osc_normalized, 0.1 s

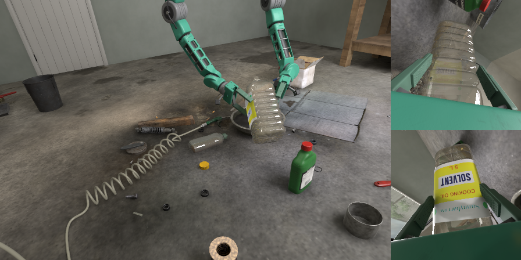R 255 -27 275, 74 52 -43, -51 2 -86, 104. L 276 105 281, 68 -62 -38, 46 -4 89, 104. Base. Camera 1233 -409 772, -86 10 -51, 17 98 -9

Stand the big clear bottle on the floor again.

[0.025, -0.044, -0.024, 0.002, 0.048, 0.006, -1.00, 0.021, -0.042, -0.026, 0.001, 0.055, 0.006, -1.00, 0.000, 0.000, 0.000]
